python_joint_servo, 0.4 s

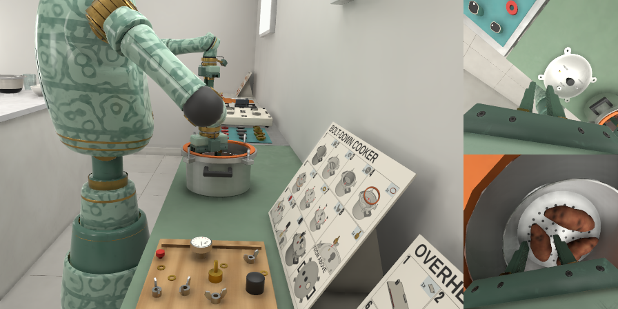R joints 48 37 -84 115 80 -103 6, 313 -128 55, 0 1 -100, 97 26 0, 50. L joints 66 65 -62 113 120 -119 -80, 411 331 252, 0 0 -100, 26 -97 0, 22. Torso joints 414. Base. Camera 63 -1207 422, 28 92 -27, 96 -28 4
right.servo_j([0.837, 0.640, -1.467, 2.011, 1.391, -1.798, 0.098])
right.gripper.move(0.050)
left.servo_j([1.148, 1.135, -1.087, 1.980, 2.100, -2.073, -1.393])
left.gripper.move(0.022)
torso.move(0.414)
base.move(0.000, 0.000, 0.000)

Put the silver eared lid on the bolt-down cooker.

right.servo_j([0.859, 0.641, -1.469, 2.032, 1.425, -1.827, 0.127])
right.gripper.move(0.049)
base.move(0.000, 0.000, 0.001)
